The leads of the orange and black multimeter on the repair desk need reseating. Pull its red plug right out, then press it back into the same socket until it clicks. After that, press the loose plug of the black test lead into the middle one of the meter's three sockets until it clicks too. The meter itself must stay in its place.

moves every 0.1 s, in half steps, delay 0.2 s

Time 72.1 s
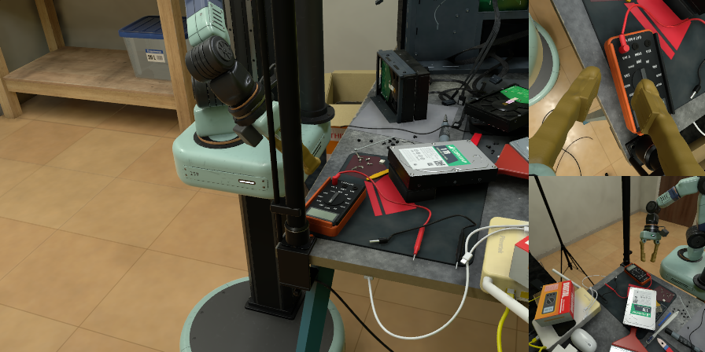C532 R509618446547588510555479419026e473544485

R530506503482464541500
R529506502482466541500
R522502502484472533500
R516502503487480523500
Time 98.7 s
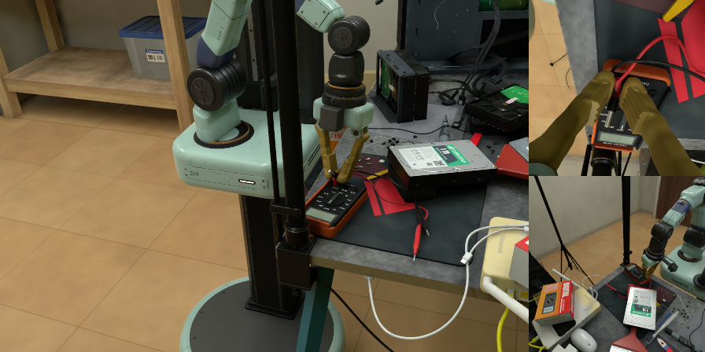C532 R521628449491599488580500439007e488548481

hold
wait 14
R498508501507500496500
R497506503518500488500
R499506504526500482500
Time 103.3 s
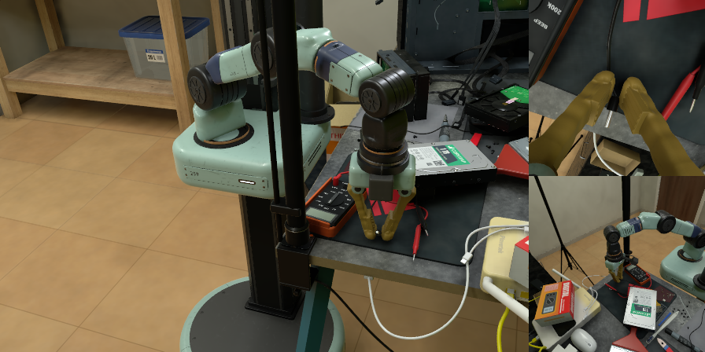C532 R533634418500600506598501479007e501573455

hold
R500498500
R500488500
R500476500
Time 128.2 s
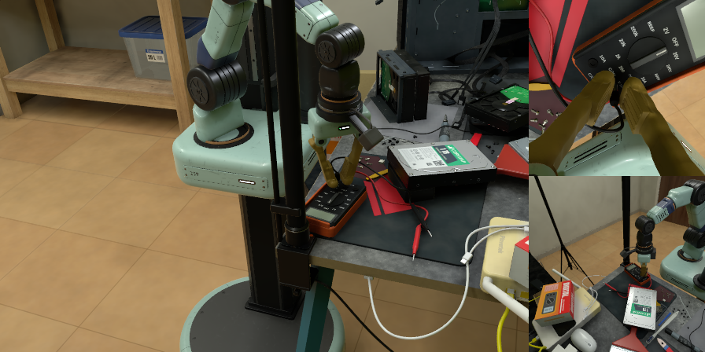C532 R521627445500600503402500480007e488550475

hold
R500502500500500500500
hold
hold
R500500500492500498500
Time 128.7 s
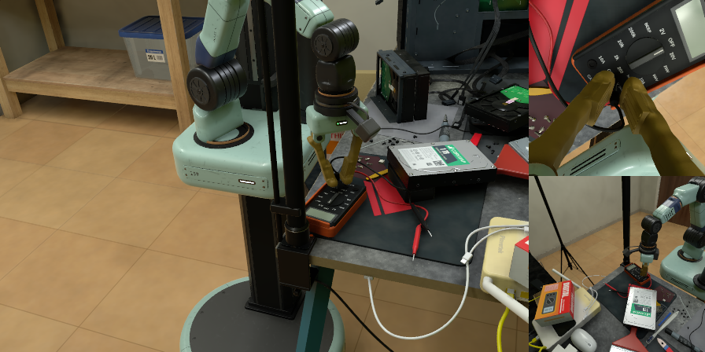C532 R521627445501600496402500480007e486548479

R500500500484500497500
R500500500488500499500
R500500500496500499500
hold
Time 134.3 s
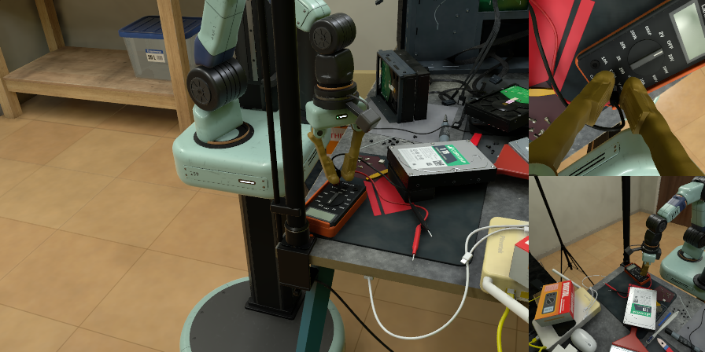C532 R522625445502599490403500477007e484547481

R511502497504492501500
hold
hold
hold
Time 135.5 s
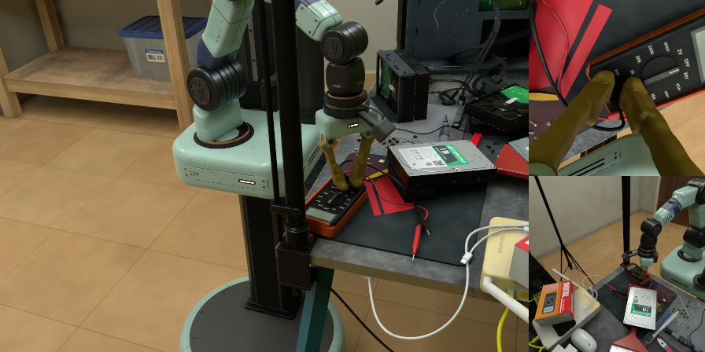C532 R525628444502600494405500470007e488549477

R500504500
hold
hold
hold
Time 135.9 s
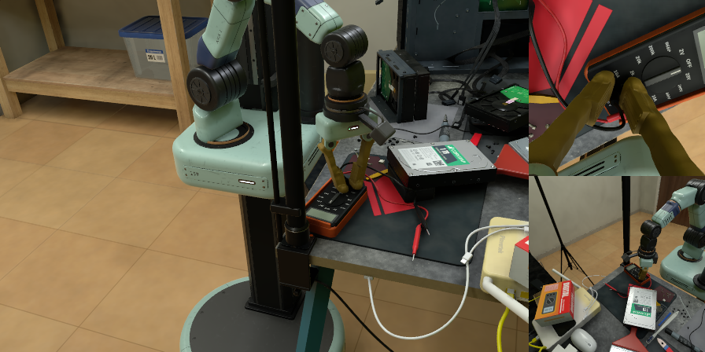C532 R525629444502600494405500470007e488549477

R498500499
R498502499
hold
hold
hold
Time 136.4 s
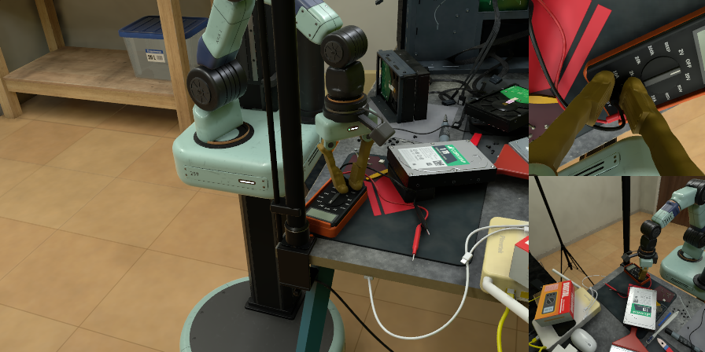C532 R525629444502600494405500470007e488549477

hold
hold
hold
hold
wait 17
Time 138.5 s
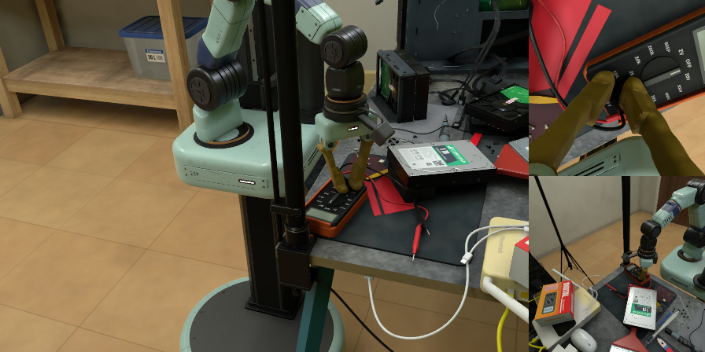C532 R525629444502600494405500470007e488549477

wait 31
R500500500500500500505
hold
hold
hold
hold
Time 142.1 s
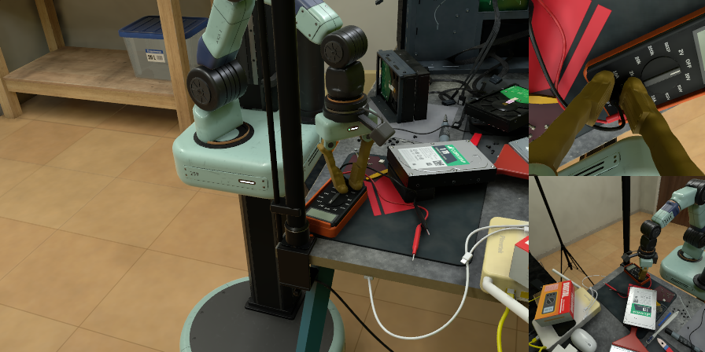C532 R525629444502600494405500470012e488549477

hold
R498498499
R498494501
R499494502
hold
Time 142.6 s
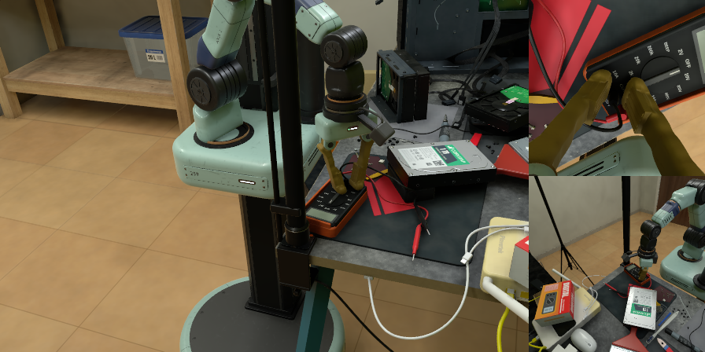C532 R524629444502600494405500470012e488549477

hold
hold
hold
hold
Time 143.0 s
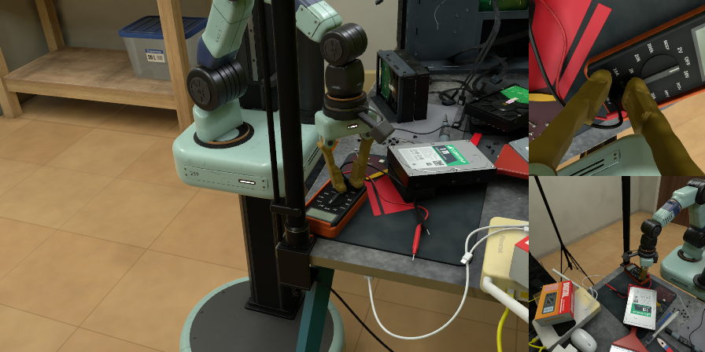C532 R525629444502600494405500470012e488549478

hold
R500500500500500500487
hold
hold
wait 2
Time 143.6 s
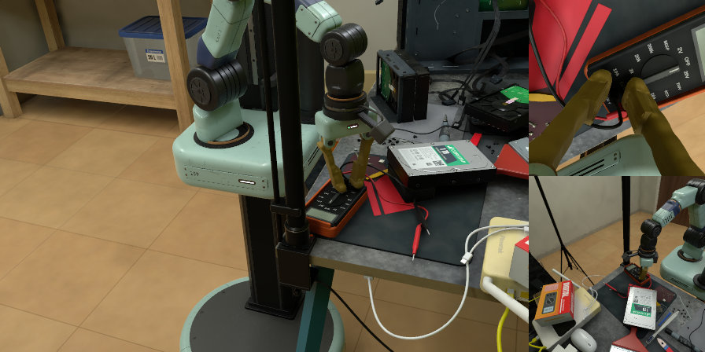C532 R525629444502600494405500470008e488549477

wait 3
R500502500
R500506500
R500510500
R500514500
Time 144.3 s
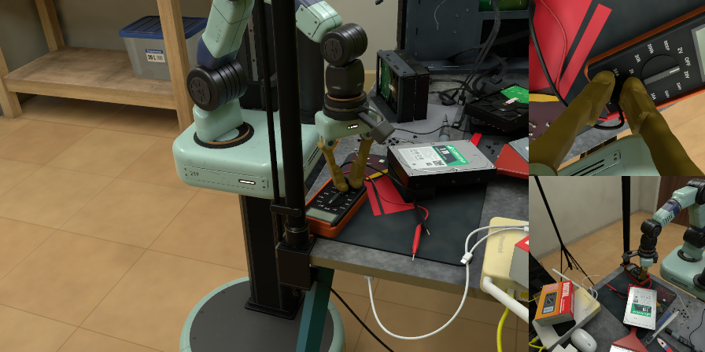C532 R525629444502600494405500470007e488549477

hold
hold
R500508500
R500502500
hold
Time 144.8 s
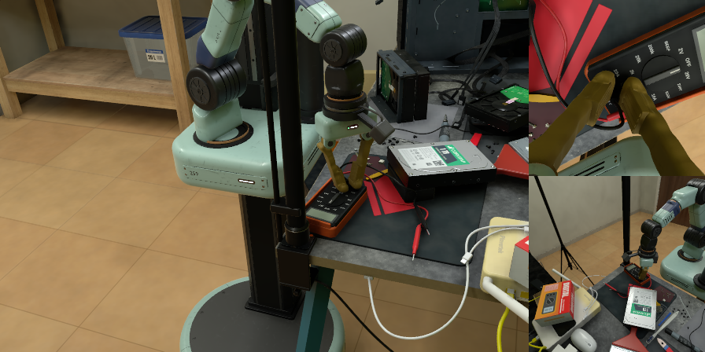C532 R525629444502600494405500470007e488549477

R500502500
hold
hold
R498508499
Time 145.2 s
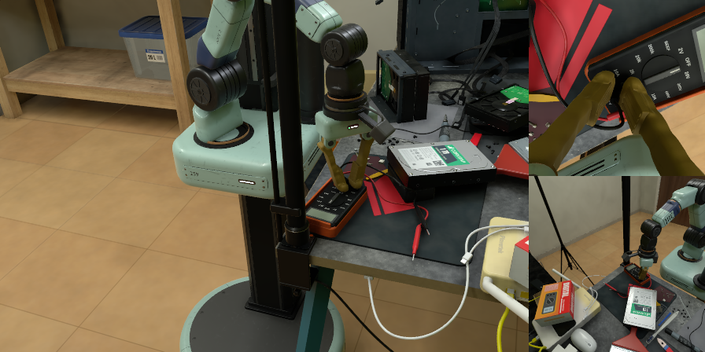C532 R525629444502600494405500470007e488549477

R498512499
R498514499
R498518499
hold
R500516500
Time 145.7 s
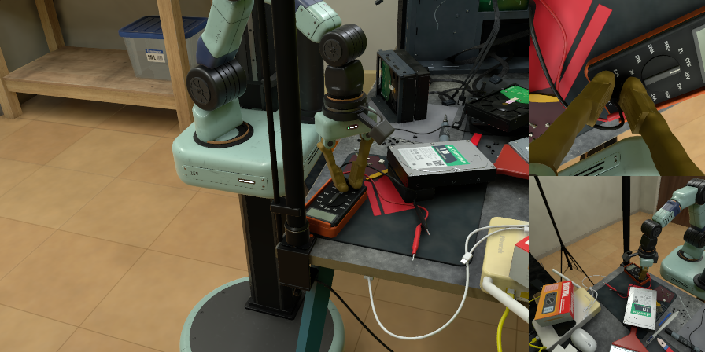C532 R525629444502600494405500470007e488549477

R500514500
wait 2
R500508500
R500502500
R500498500
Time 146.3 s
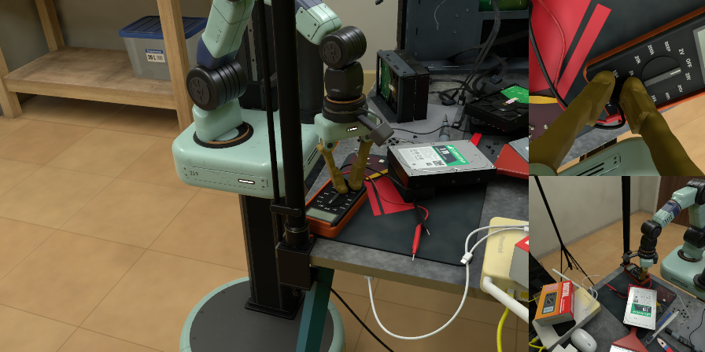C532 R524630444502600494405500470007e488549477

R500498500
R500498500
hold
hold
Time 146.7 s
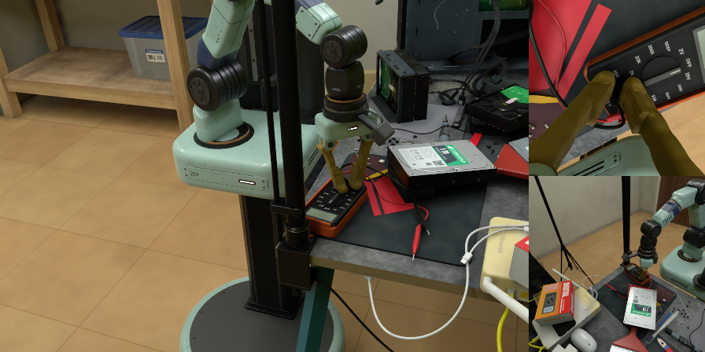C532 R525629444502600494405500470007e488549477

R500498500
R498496499
hold
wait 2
R499502502
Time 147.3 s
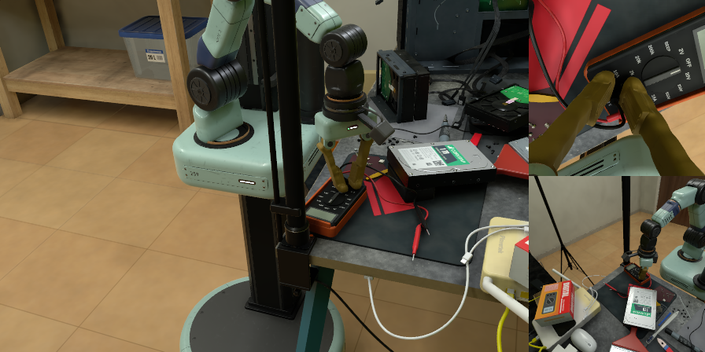C532 R524629444502600494405500470007e488549477

R499504502500500500510
R500502500500500500506
hold
hold
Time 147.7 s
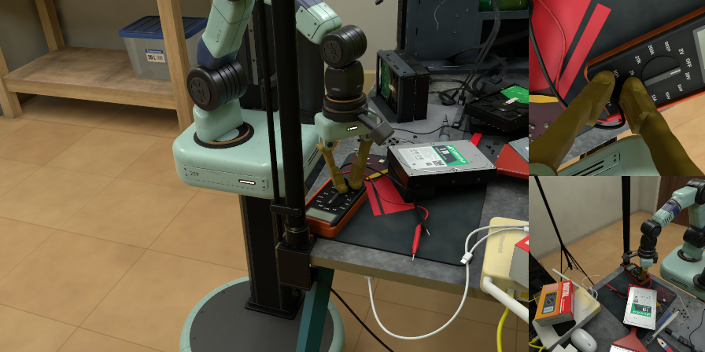C532 R524629444502600494405500470007e488549477

hold
hold
hold
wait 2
R500494500
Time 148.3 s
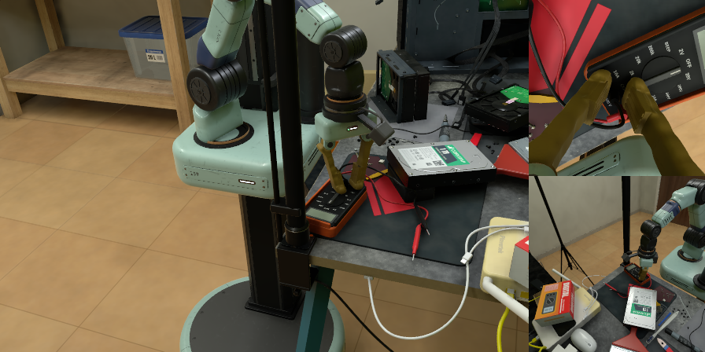C532 R525629444502600494405500470013e488549477

R501486498
R500480494
R499478487
R498476479496500499500
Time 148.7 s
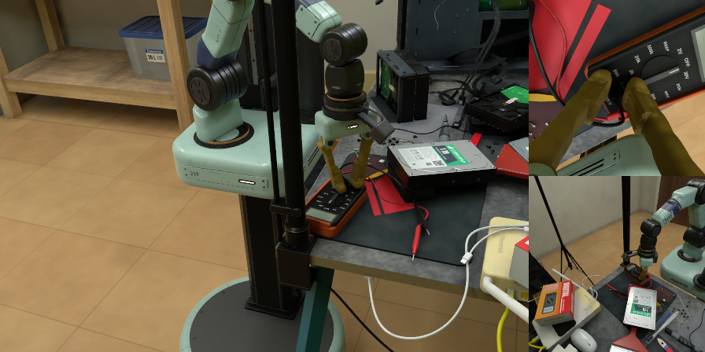C532 R525627444502600494405500470013e488549477

R496470472492500498509
R492460471487500496500
R491450474479500494523
R493440479473500492500
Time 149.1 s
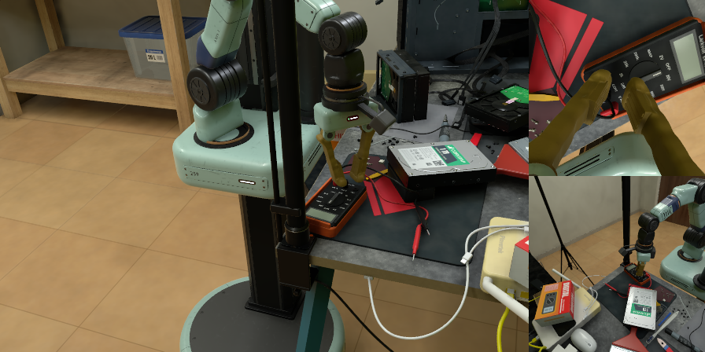C532 R524621439503600491405500470013e486548478

R498432485469500491537
R500434492467500491500
R502442494469500491500
R501458496475500493500
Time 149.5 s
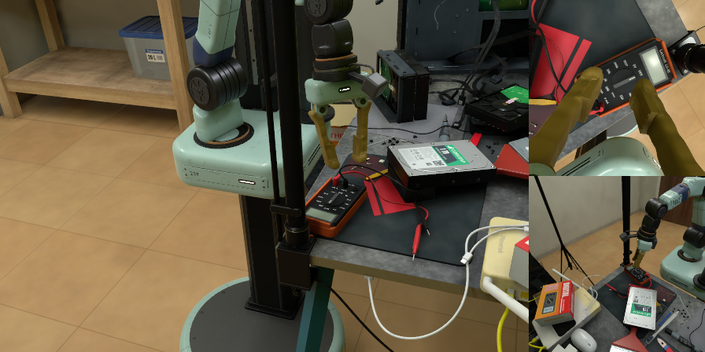C532 R523610435508596474405500470039e480546484

R501472498481500494500
R501486498488500497500
hold
R500500500
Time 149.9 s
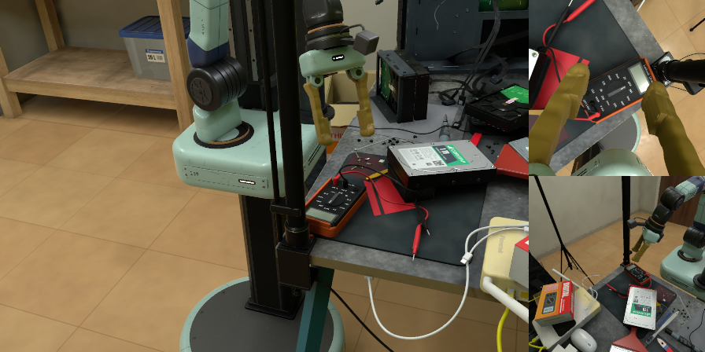C532 R523600434514588455405500470050e473544490

hold
hold
hold
hold
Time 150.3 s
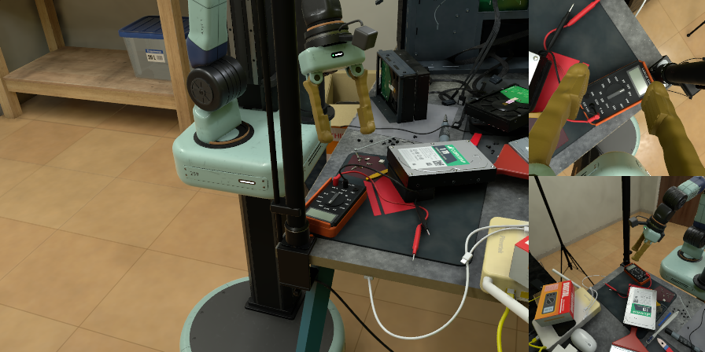C532 R523600434514588455405500470050e473544490

hold
hold
hold
hold
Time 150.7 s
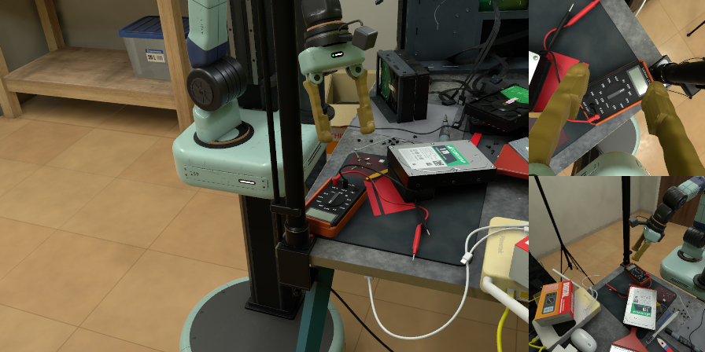C532 R523600434514588455405500470050e473544490

done
